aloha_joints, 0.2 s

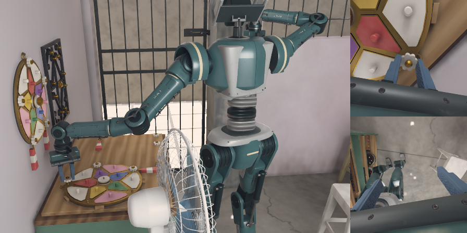R joints -3 112 32 128 -54 97 -132, 285 -304 455, 0 0 -100, 0 -100 0, 110. L joints -22 50 51 56 -133 85 124, 138 736 60, 0 1 -100, -2 100 1, 30. Torso joints 492. Base. Camera -1118 867 753, 84 -42 -34, -45 -89 -1
[-0.384, 0.864, 0.882, 0.978, -2.313, 1.481, 2.158, 0.28, -0.044, 1.963, 0.565, 2.237, -0.944, 1.694, -2.311, 1.00, 0.492, 0.000, 0.000, 0.000]

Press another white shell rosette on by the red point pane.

[-0.373, 0.870, 0.874, 0.958, -2.312, 1.474, 2.152, 0.00, -0.044, 1.963, 0.565, 2.237, -0.943, 1.695, -2.311, 1.00, 0.492, 0.000, 0.000, 0.000]
